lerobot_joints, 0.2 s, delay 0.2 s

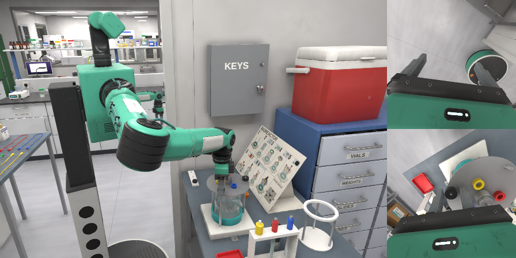R joints 98 97 -118 126 -103 74 -117, 355 -483 206, 0 0 -100, 53 85 0, 35. L joints 7 64 -8 86 64 -88 0, 482 627 130, 0 0 -100, 0 -100 0, 110. Torso joints 825. Base. Camera -71 -1137 736, 41 84 -35, 90 -44 -2
{"right_j1.pos": 97.7, "right_j2.pos": 97.1, "right_j3.pos": -118.2, "right_j4.pos": 126.0, "right_j5.pos": -103.3, "right_j6.pos": 74.1, "right_j7.pos": -117.0, "right_grip.pos": 32, "left_j1.pos": 6.7, "left_j2.pos": 63.9, "left_j3.pos": -7.6, "left_j4.pos": 86.2, "left_j5.pos": 64.2, "left_j6.pos": -88.3, "left_j7.pos": -0.1, "left_grip.pos": 100, "t1.pos": 824.5, "forward.pos": 0.0, "left.pos": 0.0, "turn_left.pos": 0.0}

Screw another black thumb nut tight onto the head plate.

{"right_j1.pos": 96.5, "right_j2.pos": 97.0, "right_j3.pos": -117.1, "right_j4.pos": 126.0, "right_j5.pos": -103.1, "right_j6.pos": 74.0, "right_j7.pos": -94.3, "right_grip.pos": 14, "left_j1.pos": 6.8, "left_j2.pos": 63.9, "left_j3.pos": -7.6, "left_j4.pos": 86.1, "left_j5.pos": 64.2, "left_j6.pos": -88.3, "left_j7.pos": -0.1, "left_grip.pos": 100, "t1.pos": 824.5, "forward.pos": 0.0, "left.pos": 0.0, "turn_left.pos": 0.0}
